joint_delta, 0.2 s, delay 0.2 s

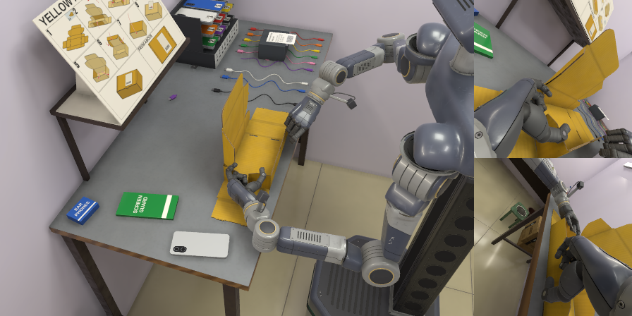R joints 71 66 -101 121 73 -44 -35, 401 -97 43, 34 10 -93, 19 97 18, 26, tips 16 19 107, 16 75 108, 6 43 74, -10 40 67, -21 39 60. L joints 58 15 -51 85 96 -62 3, 503 94 66, -3 -100 -9, -100 4 -3, 44, tips 24 -8 120, 16 -91 121, 6 -43 74, -10 -40 66, -22 -39 59. Torso joints 541. Base. Camera 273 907 1005, 21 -65 -73, -96 -29 -2

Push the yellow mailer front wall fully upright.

R570524523415777404249501t500500500i500500500m500500500r500500499l500500500 L498499500485497501499506t480504499i492497498m500500500r500500500l500500500 T499 B500500500
